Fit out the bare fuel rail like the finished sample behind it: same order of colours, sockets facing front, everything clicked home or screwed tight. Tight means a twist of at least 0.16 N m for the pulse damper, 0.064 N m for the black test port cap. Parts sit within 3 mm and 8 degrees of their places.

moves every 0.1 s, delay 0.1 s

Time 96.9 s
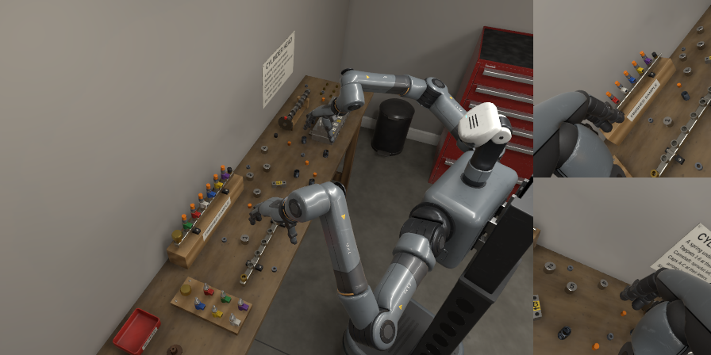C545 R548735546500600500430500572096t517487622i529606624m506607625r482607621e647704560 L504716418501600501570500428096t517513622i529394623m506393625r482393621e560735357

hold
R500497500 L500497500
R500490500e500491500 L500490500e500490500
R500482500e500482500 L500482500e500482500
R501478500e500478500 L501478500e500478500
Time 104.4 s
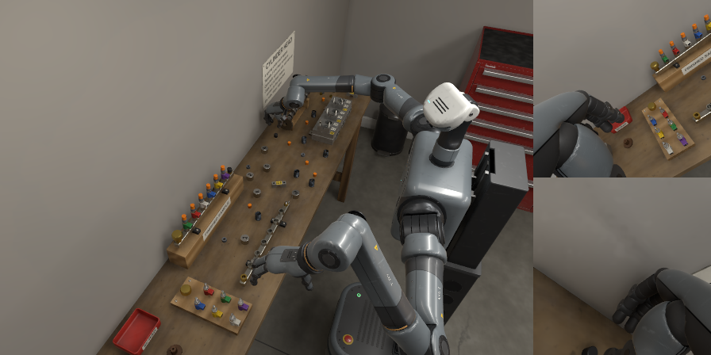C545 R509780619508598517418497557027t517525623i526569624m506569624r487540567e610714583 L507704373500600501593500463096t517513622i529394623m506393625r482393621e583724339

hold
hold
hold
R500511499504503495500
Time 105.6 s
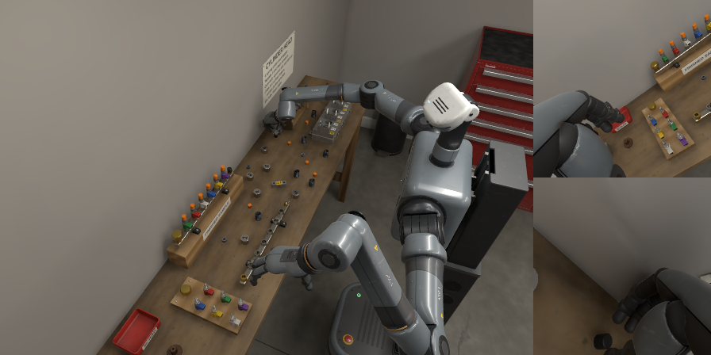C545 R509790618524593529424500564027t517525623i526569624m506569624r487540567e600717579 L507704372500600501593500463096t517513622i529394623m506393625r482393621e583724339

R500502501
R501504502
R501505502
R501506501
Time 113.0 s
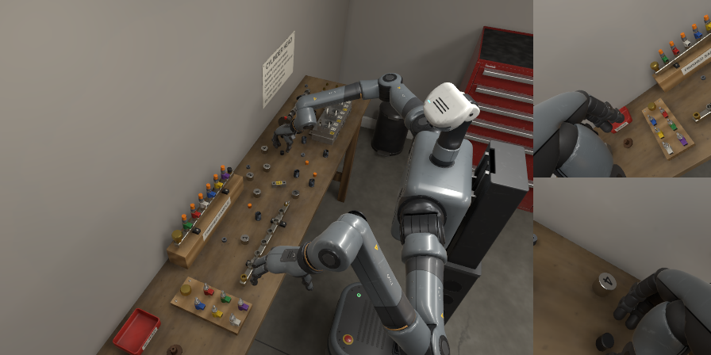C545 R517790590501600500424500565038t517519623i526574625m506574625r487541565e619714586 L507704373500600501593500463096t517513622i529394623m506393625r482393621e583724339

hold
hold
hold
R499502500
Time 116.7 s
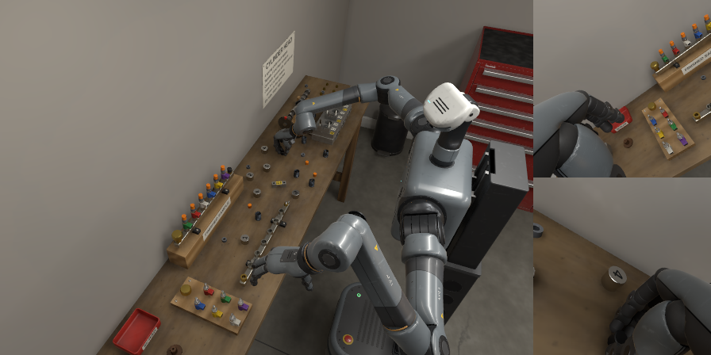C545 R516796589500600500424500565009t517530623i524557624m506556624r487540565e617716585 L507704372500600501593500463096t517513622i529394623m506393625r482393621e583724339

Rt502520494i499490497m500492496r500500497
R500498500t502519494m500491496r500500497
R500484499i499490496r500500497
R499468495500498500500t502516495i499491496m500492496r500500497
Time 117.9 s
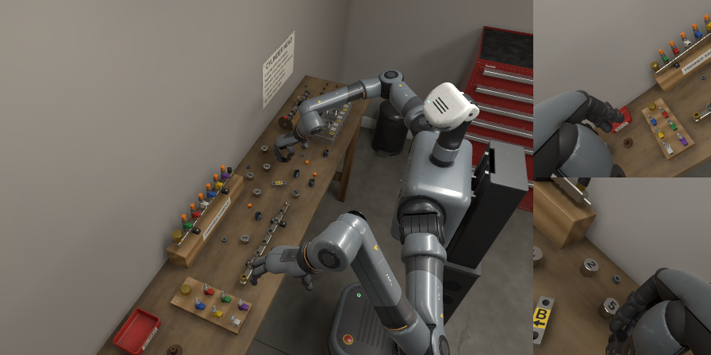C545 R516780553500600501404500527009t517531623i524557625m506556624r487542557e617711585 L507704372500600501593500463096t517513622i529394623m506393625r482393621e583724339

R502498448499483499500
R501497448500483499500
R501497449500484500500
R502498448499483500500
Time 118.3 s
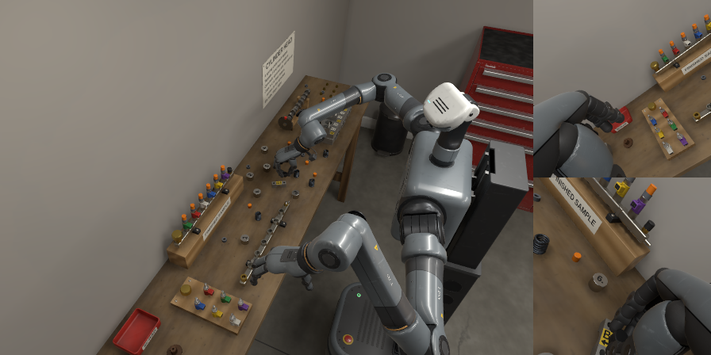C545 R516779531501600501400501502009t517531623i524557625m506556624r486542556e609713583 L507704372500600501593500463096t517513622i529394623m506393625r482393621e583724339

R502498448499483500500
R502498450500484500500
R502501457500487500500
R501504468500491500500
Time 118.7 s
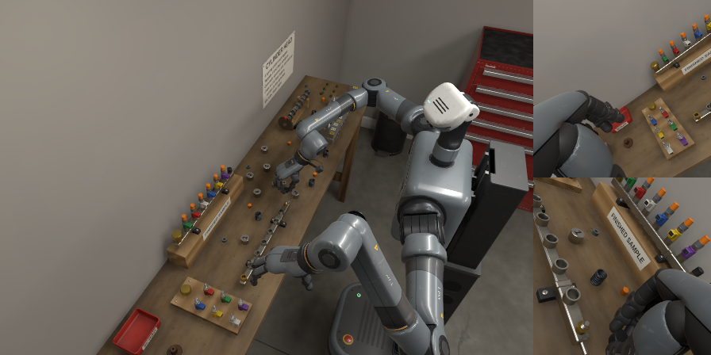C545 R516778509501600501402501479009t517531623i524557625m506556624r486542556e599716579 L507704372500600501593500463096t517513622i529394623m506393625r482393621e583724339

R500504483499495500500
hold
R501500500
hold
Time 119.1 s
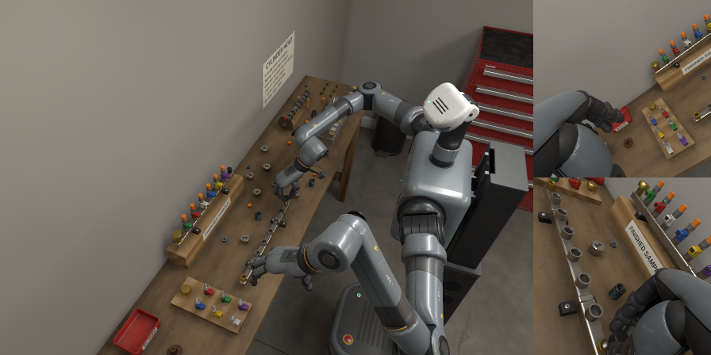C545 R516779505501600500403501475009t517531623i524557625m506556624r486542556e597717577 L507704372500600501593500463096t517513622i529394623m506393625r482393621e583724339

R500501500
R499505500500500501500
R498509499
R499508499
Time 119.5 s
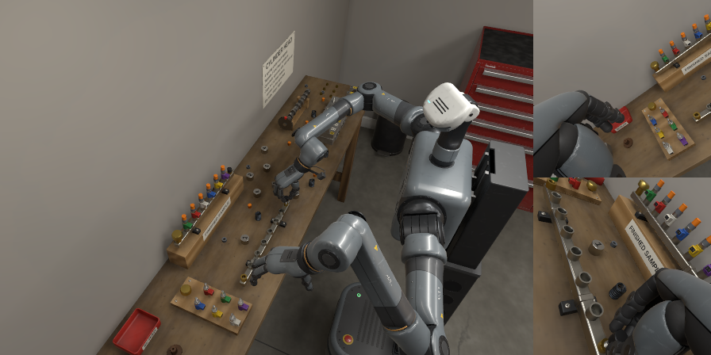C545 R516781505500600500403500475009t517531623i524557625m506556624r486542556e597718577 L507704372500600501593500463096t517513622i529394623m506393625r482393621e583724339

R499506500501500500500
R500505501
R500506500
R500507501t501514496i499492497
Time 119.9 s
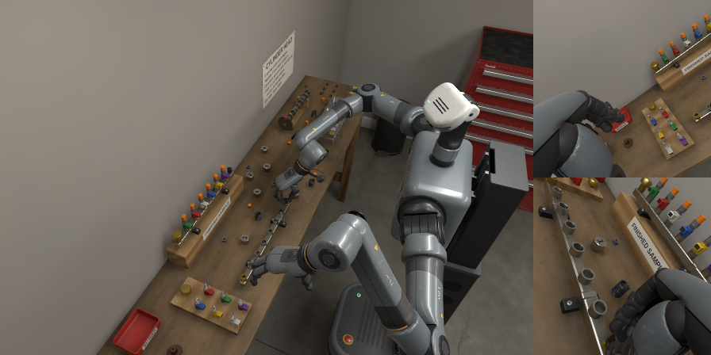C545 R516783505500600501403500475009t517531623i524557625m506556624r486542556e596719577 L507704372500600501593500463096t517513622i529394623m506393625r482393621e583724339

R500505501t500513496m500495498
R500504501t501516495m500495498
Rt501518494i499491496m500494497
Rt502520493i499490496m500493497
hold
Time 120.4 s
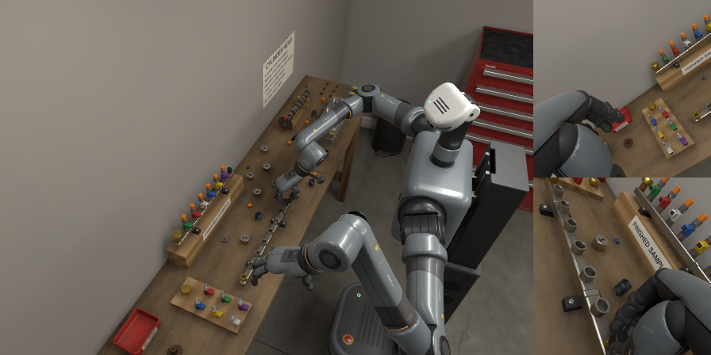C545 R516784505500600500403500475008t516531623i524556625m506556624r486542556e597720577 L507704372500600501593500463096t517513622i529394623m506393625r482393621e583724339

Rt501515496i499493498m500494498
Rt500505499i500498499m500498499
R499503503t500499500i500501500m500501500
R492503509t500499500
R486502512500500500500t500499500i500501500m500502500
R493501494t500499500i500502500m500503500
R506500473t500498499i500503500m500504500
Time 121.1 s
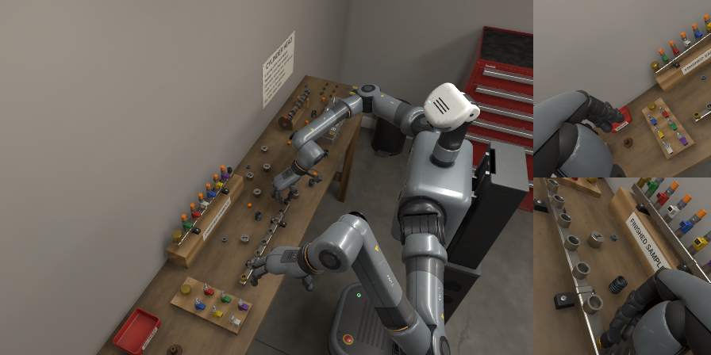C545 R513785507500600501403500475014t516527624i524558625m506557624r486542556e596720577 L507704372500600501593500463096t517513622i529394623m506393625r482393621e583724339

R520499476i500503500
R525499494t505505499
R513499518
R497500534t500503500
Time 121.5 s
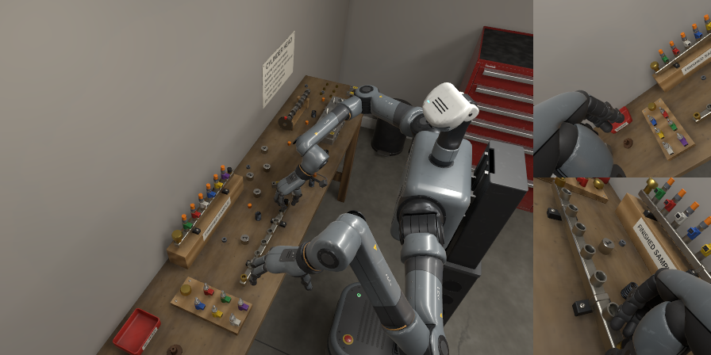C545 R518785501499600501403499475021t516525623i525561625m506565625r486542556e596720576 L507705372500600501593500463096t517513622i529394623m506393625r482393621e583724339

R483502527m500490497
R477502509i499494498m500492497
R489500481t500501500m500499499r500500501 L499500502
R505500466i500502500m500504501r500499505
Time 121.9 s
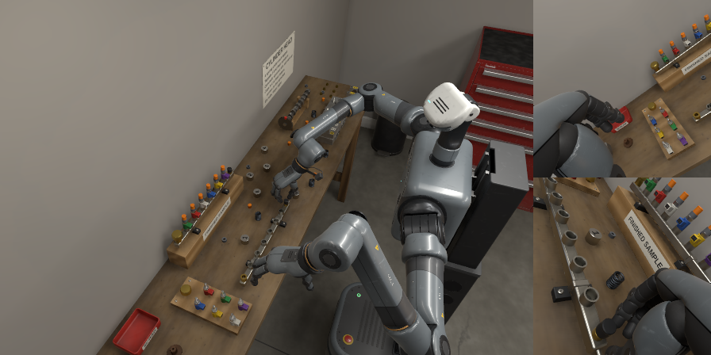C545 R512785509500600500403500475016t516528623i525561624m506559623r486542556e596720576 L507704373500600501593500463096t517513622i529394623m506393625r482393621e583724339

R519499475r500499505 L501501497
R524498494t506508500r500499505
R515500516t502504500i500502500 L502499499
R497500531t501501500i500501500 L502499499
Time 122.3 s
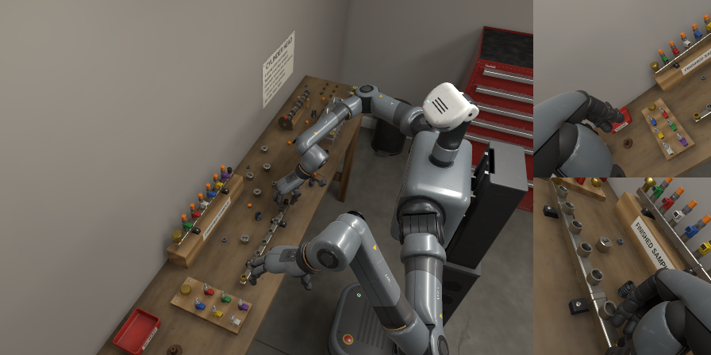C545 R518785502499600501403500475021t516528623i525564625m506566625r487541562e596720576 L507705373500600501593500463096t517513622i529394623m506393625r482393621e583724339

R483501524m500492498
R477502507i500495499 L499499502
R489501481m500500499r500499501 L498500502
R505500467i500499500m500501500r500499502
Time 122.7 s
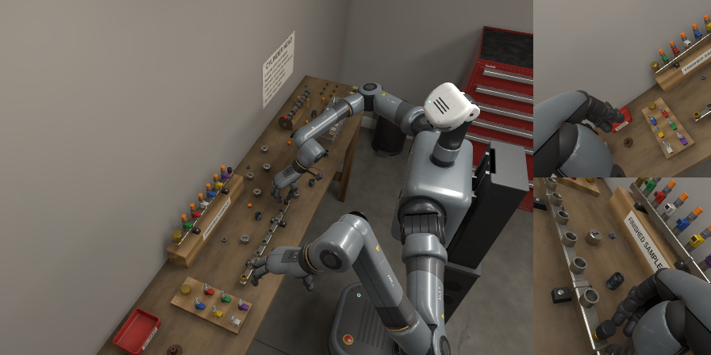C545 R512785508500600500403500475018t517529623i525565625m506563624r487541563e595720576 L507704373500600501593500463096t517513622i529394623m506393625r482393621e583724339

R520499475
R525498494t506508499
R515500516t502504500r500500501
R498500531t500501500 L502499499
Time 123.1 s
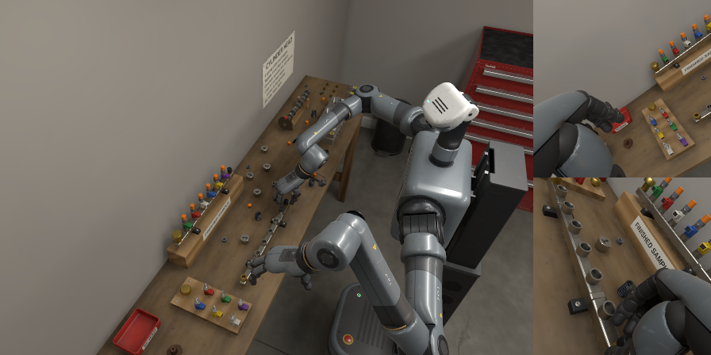C545 R518785502499600501403500475021t517528623i525565625m506566625r487540565e596719576 L506705373500600501593500463096t517513622i529394623m506393625r482393621e583724339

R483501524m500493498
R477502507 L500499503
R488501481m500499500
R506500467r500500501 L498501500
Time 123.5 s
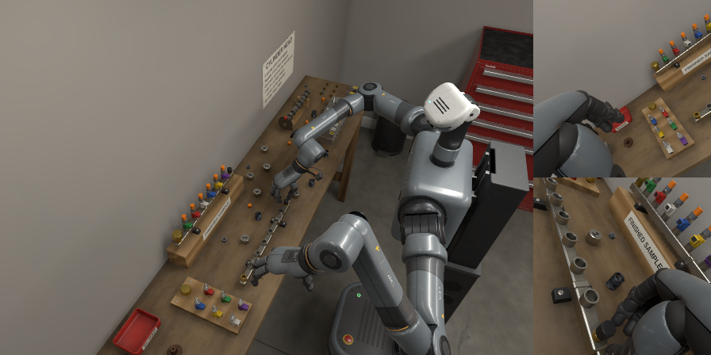C545 R513785509500600500403500474019t517529623i525565625m506564624r487540565e597719577 L507704372500600501593500463096t517513622i529394623m506393625r482393621e583724339

R520499475m500501500 L500501498
R525498493t507508500 L502500497
R515500516
R497500531t501501500 L502499499
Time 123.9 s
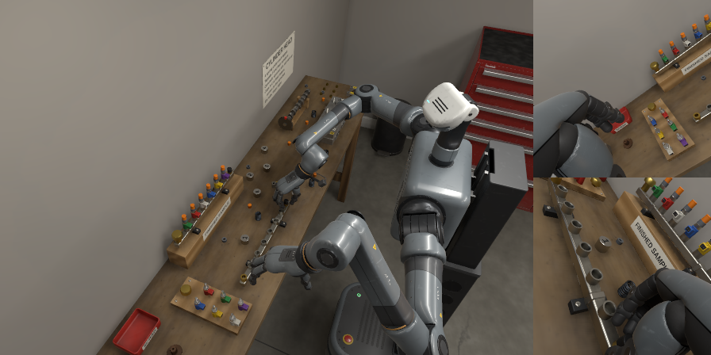C545 R518785502499600501403500475021t516528624i525565625m506567625r487540566e596719576 L506705373500600501593500463096t517513622i529394623m506393625r482393621e583724339

R483501524m500492498
R477501507m500496499
R489501481m500499500 L499500502
R505500468 L498501500
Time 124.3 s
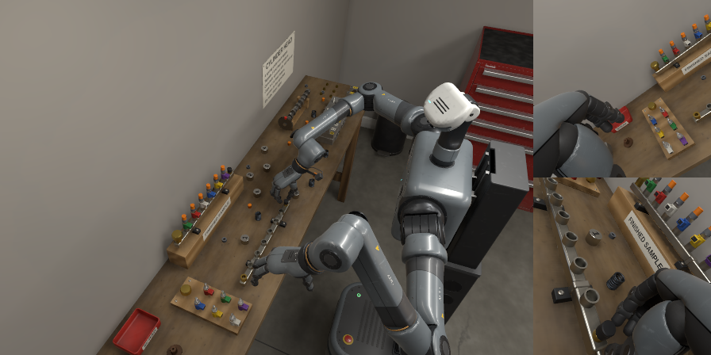C545 R513785509500600500403500474019t517529624i525565625m506564624r487540566e597719577 L507704372500600501593500463096t517513622i529394623m506393625r482393621e583724339

R520499475m500501500 L500501498
R525498493t506508499
R515500516
R498500531t500501500 L502499499
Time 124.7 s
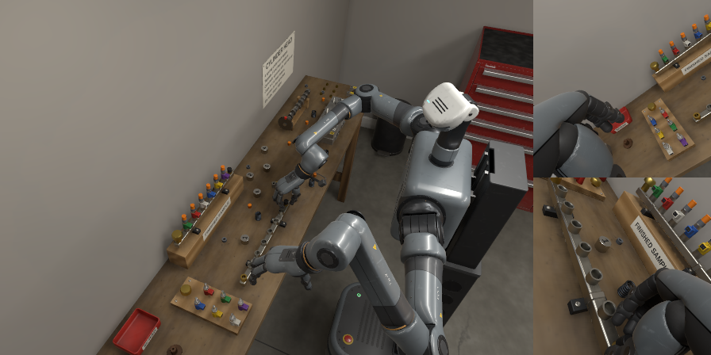C545 R519785502499600500403499475022t517529623i525565625m506570626r487540566e598718577 L507705373500600501593500463096t517513622i529394623m506393625r482393621e583724339

R483501524m500493498
R477501507 L500499503
R489500481m500499500
R505500467
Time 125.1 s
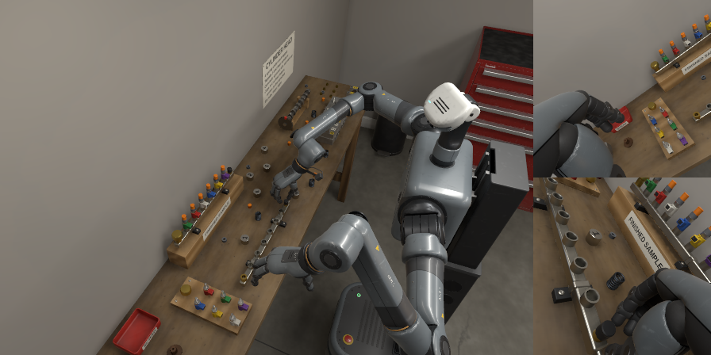C545 R512785508500600500403500475019t517529624i525565625m506564624r487540566e595719576 L507704373500600501593500463096t517513622i529394623m506393625r482393621e583724339

R520499475
R525498494t507508499
R515500516
R498500530t501501500 L502500499
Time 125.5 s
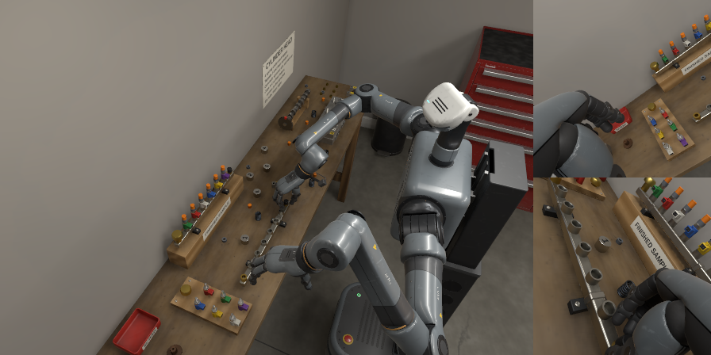C545 R519785502499600500403499475022t517529623i525565625m506569626r487540566e598718577 L507704373500600501593500463096t517513622i529394623m506393625r482393621e583724339

R484501524m500493498
R477501507t499500500 L500499502
R488501481m500499500
R505500467m500501500 L498501500
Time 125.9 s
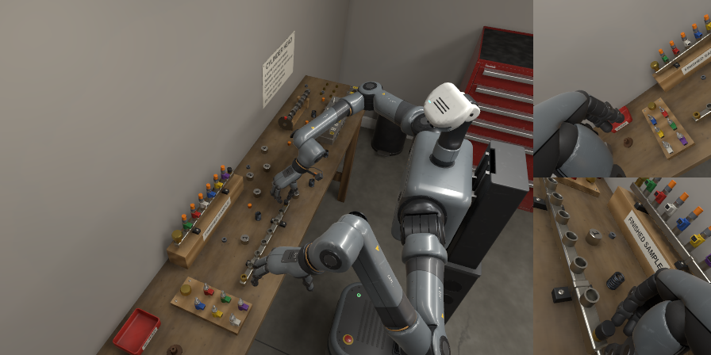C545 R512785508500600500403500475018t517529623i525565625m506564624r487540566e595719576 L507704373500600501593500463096t517513622i529394623m506393625r482393621e583724339

R520499475 L500501498
R526498492t509507500
R515499516i500501500 L502499497
R497500531t501501500m500498500
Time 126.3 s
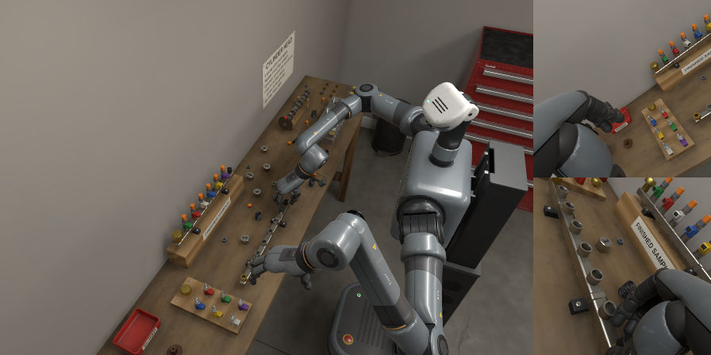C545 R518785502499600501403500475021t516528624i525564625m506567625r487540566e596718576 L506705373500600501593500463096t517513622i529394623m506393625r482393621e583724339

R483501524m500492498
R476502509 L500500503
R489501483m500499500 L498500503
R506500468 L498501500
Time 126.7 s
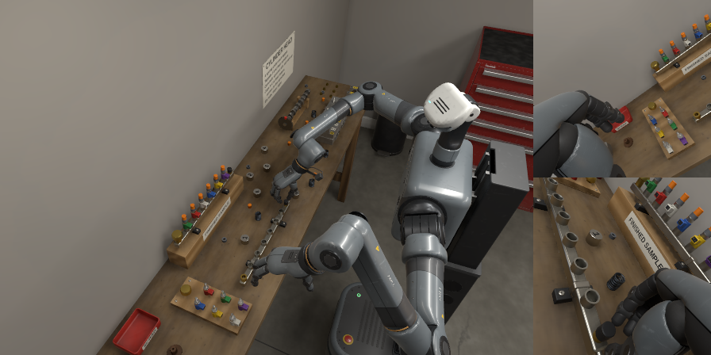C545 R512785508500600500403500475018t517529624i525565625m506564624r487540566e595718576 L507704373500600501593500463096t517513622i529394623m506393625r482393621e583724339

R520499475
R527498490t510504500 L502500497
R514499515 L503500497
R497500532t501501500 L502499499
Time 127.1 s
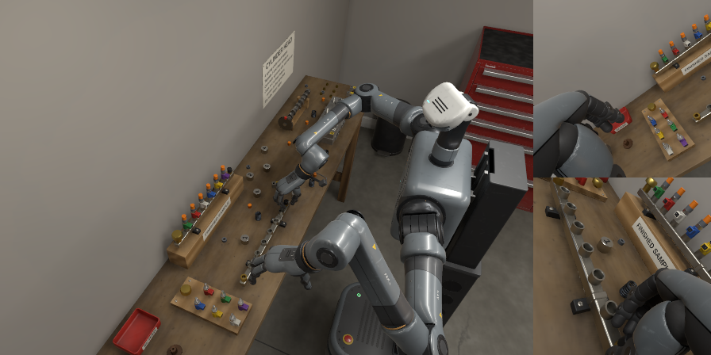C545 R518785502499600501403499475021t516528624i525564624m506567626r487540566e596718576 L506704373500600501593500463096t517513622i529394623m506393625r482393621e582724339

R483502526t499500500m500493497
R476502510m500494498 L499499503
R489501482m500499500 L498500503
R504500468
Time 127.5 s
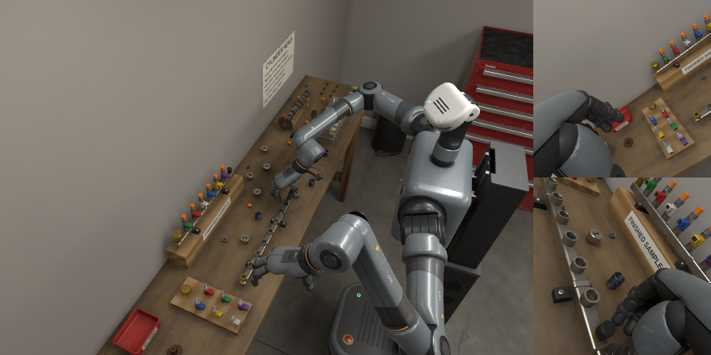C545 R512785508500600500403500474019t517529623i525565625m506563624r487540566e595718576 L507704373500600501593500463096t517513622i529394623m506393625r482393621e583724339

R510500482
R511500500t510505500m500501500 L502500497
R505500510t507508499
Rt504506499 L501500500
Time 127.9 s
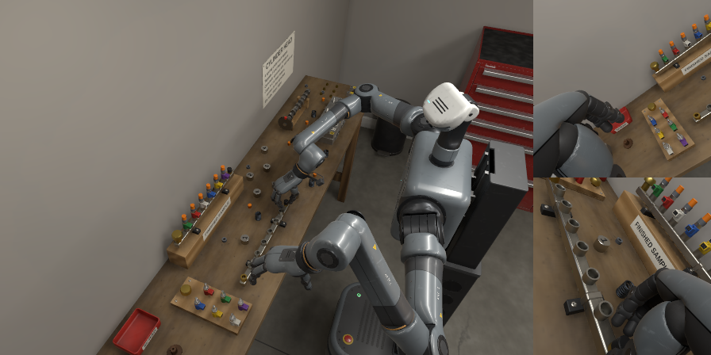C545 R515785504500600501403500475020t517528624i525565625m506564625r487540566e596718576 L507704372500600501593500463096t517513622i529394623m506393625r482393621e583724339

Rt500501500
R500500501 L499500501
Rt498498500i500497500m500497500
Ri500495500m500495500
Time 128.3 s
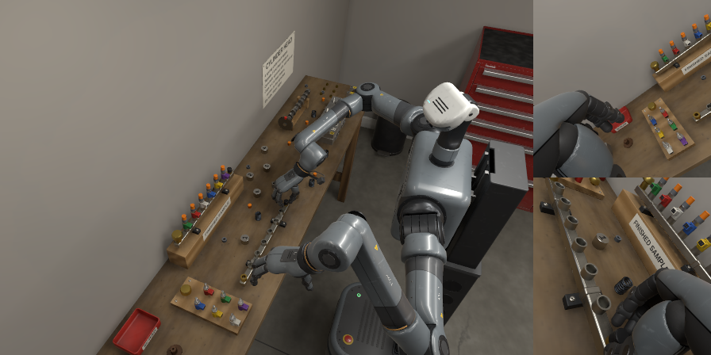C545 R516786505500600500403500475019t518529623i525565625m506565625r487540566e596718577 L507704372500600501593500463096t517513622i529394623m506393625r482393621e583724339

Ri500495500m500495500
Ri500495500m500495500
Ri500495500m500495500
Ri500499500m500495500
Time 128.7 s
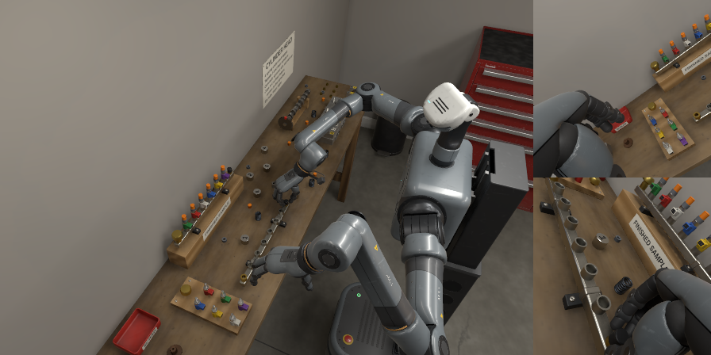C545 R516786505500600500403500475015t517528623i525560625m506559625r487540566e596718577 L507704372500600501593500463096t517513622i529394623m506393625r482393621e583724339

Ri500498499m500499499
Rt500506499i500496498m500498498
Rt501514496i499492497m500494496r500500497
Rt502520493i499489496m500490495
Rt502517495m500492496r500500497
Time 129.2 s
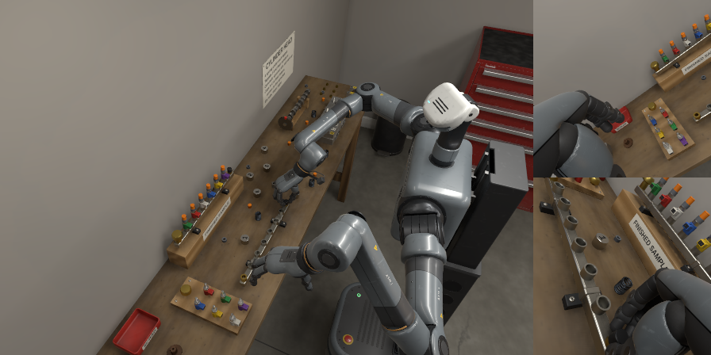C545 R516786505500600500403500475010t517531623i524558624m506556624r487540566e596718577 L507704372500600501593500463096t517513622i529394623m506393625r482393621e583724339

Rt501513497i499491497m500494498r500500497
Rr500500497
Rr500500497
Rt502513496m500494497r500500497
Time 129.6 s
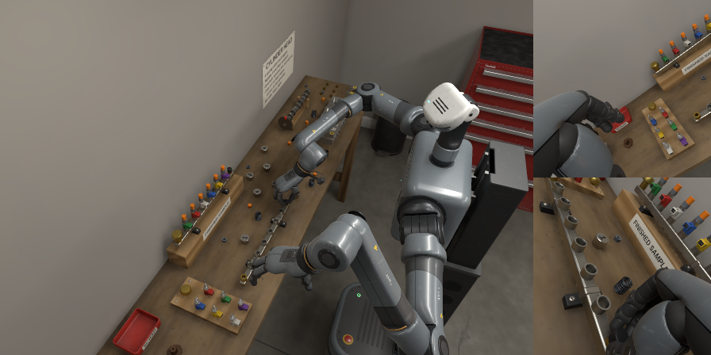C545 R516786505500600500403500475009t517531623i524558625m506556624r487540561e596718577 L507704372500600501593500463096t517513622i529394623m506393625r482393621e583724339

R500500500500501500500
R500500500500508500500
R500500500500515500500r500501499
R500500501500519500500
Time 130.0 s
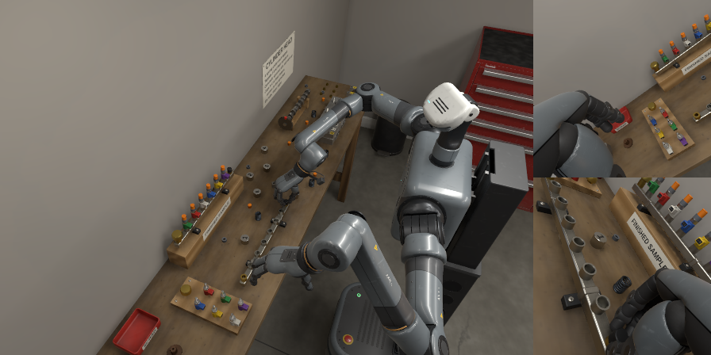C545 R516786505500600500402500479009t517531623i524558625m506556624r487540558e596718576 L507704372500600501593500463096t517513622i529394623m506393625r482393621e583724339

R500500501500519500500
R500500501501519500500t504514496i499491497m500493497r500501499
R500500501500497500500t505516495i499490496m500492496
Rr500501499
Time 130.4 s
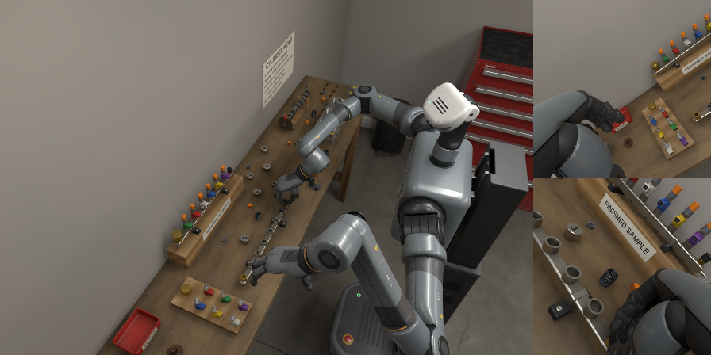C545 R516786505500600500400500507009t515531623i524557624m506556624r487542557e593719574 L507704372500600501593500463096t517513622i529394623m506393625r482393621e583724339

Ri499491497r500501499
hold
hold
Rt504517495i499489496
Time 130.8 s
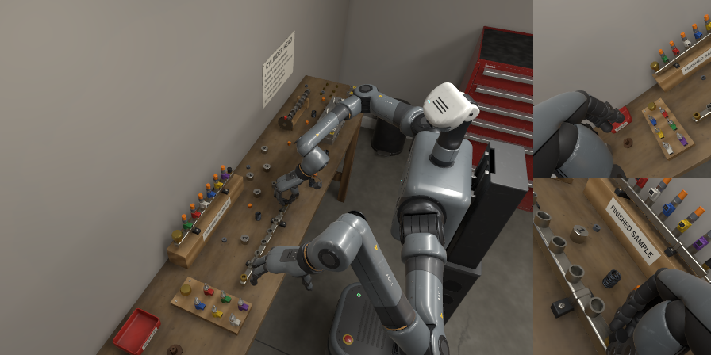C545 R516786505500600500400500498008t516531623i524557625m506555624r486543556e594719575 L507704372500600501593500463096t517513622i529394623m506393625r482393621e583724339

Lr500502500
Lr502520501
Lr504551488
Lr505561459
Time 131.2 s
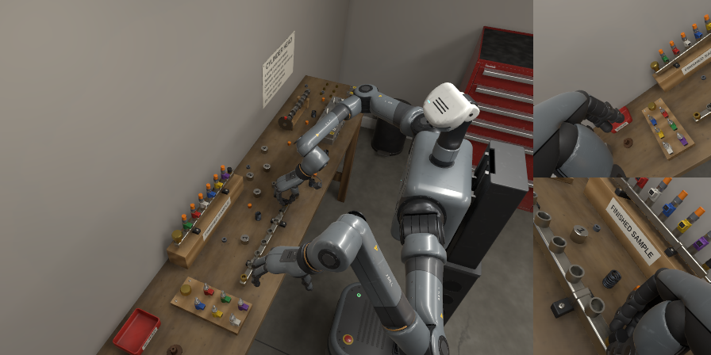C545 R516786505500600500400500497008t516531623i524557625m506555624r486543556e594719575 L507704372500600501593500463096t517513622i529394623m506393625r484420620e583724339

Lr503541450
hold
hold
Lr500500494
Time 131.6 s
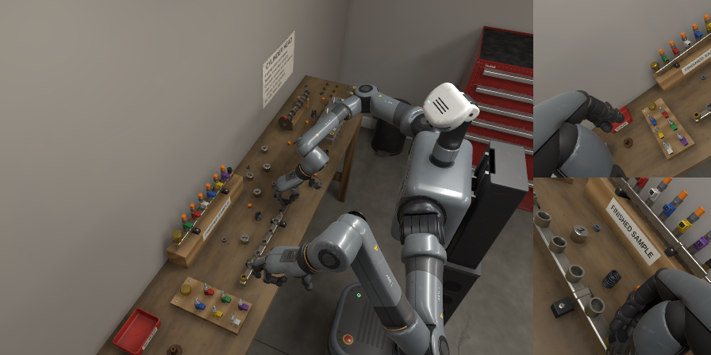C545 R516786505500600500400500497008t516531623i524557625m506555624r486543556e594719575 L507704372500600501593500463096t517513622i529394623m506393625r487461572e583724339

Rt505518494 Lr500499496
Rt505521493i499488495m500492496 Lr500499497e494503502
Le489508504
R500500500t505520493 Le490510504
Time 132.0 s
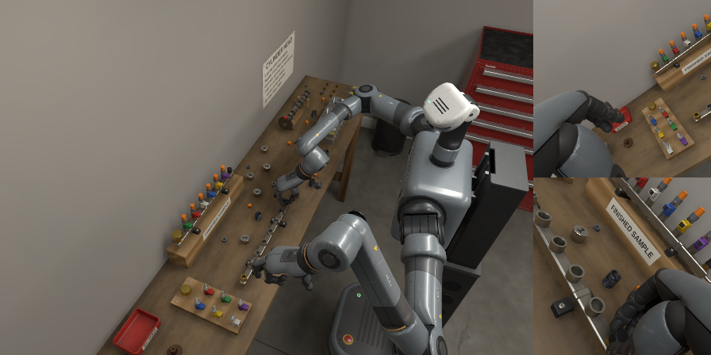C545 R516786505500600500400500497008t516531623i524557625m506555624r486543556e594719575 L507704372500600501593500463096t517513622i529394623m506393625r487460567e582725340

Re502507500 Le490508504
Re506522500
R500500499e509532499
R500499499e511536497
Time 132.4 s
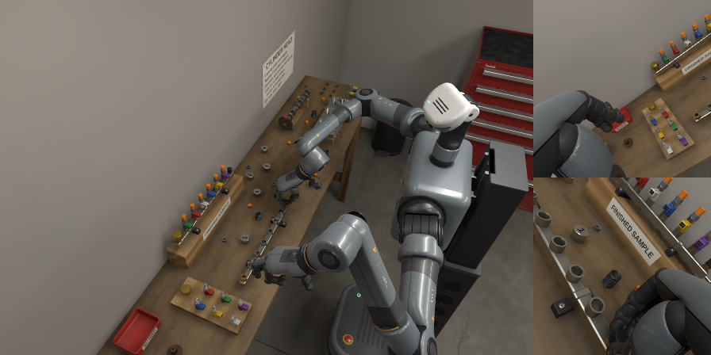C545 R516786505500600500400500497008t516531623i524557624m506555624r486543556e595723575 L507705372500600501593500463096t517513622i529394623m506393625r487460567e578728341

Re511537494
R500499498e511538492
R500499498500500501500e511537489
Re512537486
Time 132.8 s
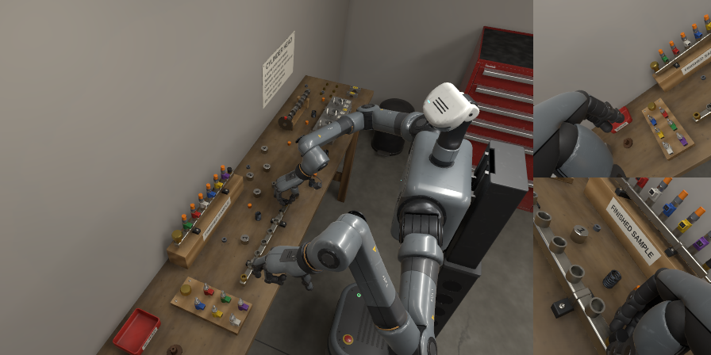C545 R516786505500600500400500498008t516531623i524557624m506555624r486543556e600739573 L507705373500600501593500463096t517513622i529394623m506393625r487460567e578728341

R500498498e511536482
R499498497t505518494i499490496m500493497e510535480 Lt500498501i500501501m500502500
Rt502507498i500496499m500497499e506521487 L491504504500499500500t500493502i499507501m500507500e503493498
R500497498t500499500i500501500m500501500 L479509511500497500500t500489502i499512501m500512500e502487497
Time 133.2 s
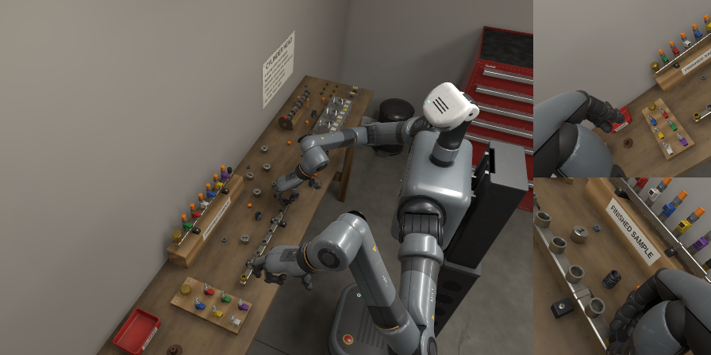C545 R516786506500600500400500498009t516531623i524557624m506555624r486543556e605755565 L506704373500600501593500463096t517512622i529396624m506394625r487460567e578728341

Ri500501500e497494504 L471519516500496500500t500490501i499514500m500512500
Rt500499500i500501500m500501499e496489506 L467529518500495500500t500488500i499512500m500512500
R500497498t500499500i500502500m500502500 L465535519500494501500t500490500i499511500m500512500
R500495499t501497500i500505500m500505500r500500501e496491505 L465536520500494501500t500490500i499506500m500506500e492499502
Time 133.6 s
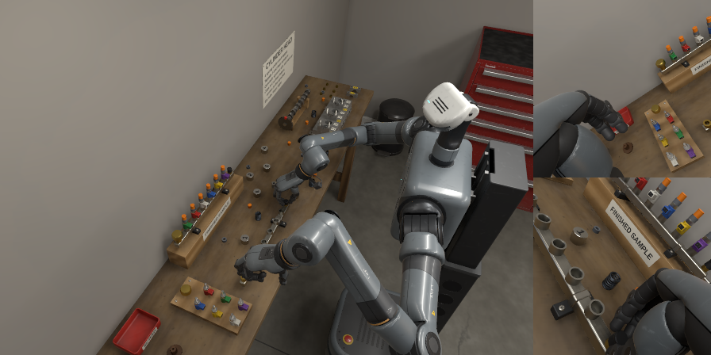C545 R516785505500600500400500498013t516528623i525559625m506558624r486543556e604754566 L494714380501600500595499469069t517497624i527413625m506410625r487460567e578723340

R502485503t501491500i501512500m500514500r500499505e496488508 L466536520500494501500t500496500i500504500m500505500
R503473509t501491500i501512500m500515500r500497506 L465536520501494501500t500497500m500503500
R509474524500504500500t500495500i501509500m500510500r500498507 L465537521501493501500t500497500m500503500
R516483538500507500500t500499500m500503500r500499505 L465536521500493501500t500494500i500504500m500503500r500500499
